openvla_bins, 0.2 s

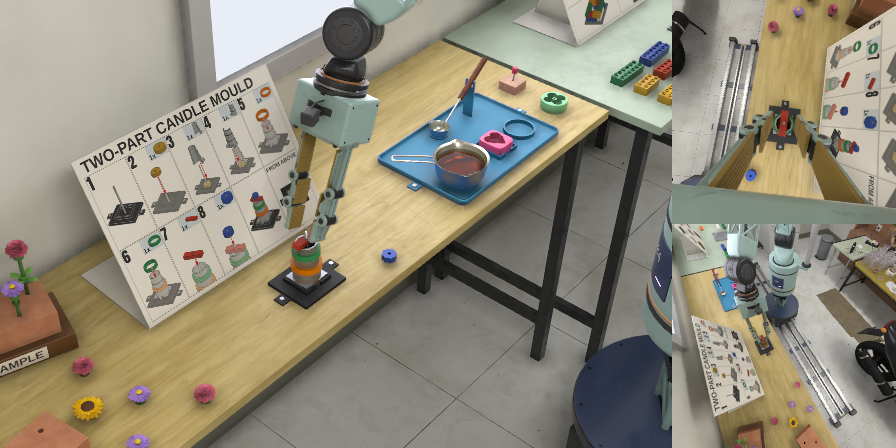R -49 -5 1768, -23 90 37, -74 -41 54, 44. Camera 1253, 0 -78 -63

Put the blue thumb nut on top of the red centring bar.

151 116 129 140 118 113 64
